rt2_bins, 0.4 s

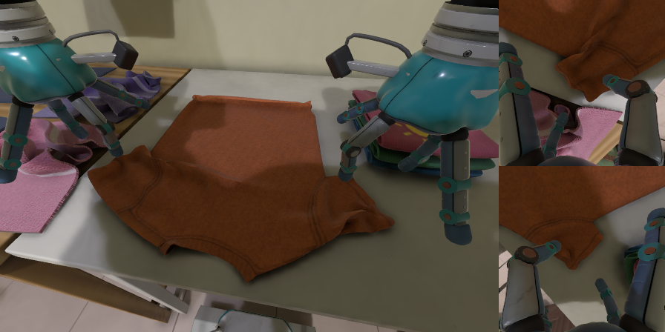R 342 -126 73, 0 0 -100, 34 -94 0, 71, tips 0 -46 123, 96 0 108, 0 38 124, -93 0 111. L 344 274 70, 0 1 -100, -35 -94 -1, 70, tips 0 46 123, 96 0 109, 0 -38 123, -96 0 108. Base. Head 9 46. Camera 157 12 243, 69 10 -72, 15 -99 0

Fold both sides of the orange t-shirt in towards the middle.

0 127 128 115 128 128 128 167 128 139 128 128 128 128 128 123 128 128 128 128 127 128 115 128 128 128 166 128 117 128 128 128 128 128 133 128 128 128 128 128 128 128 128 128
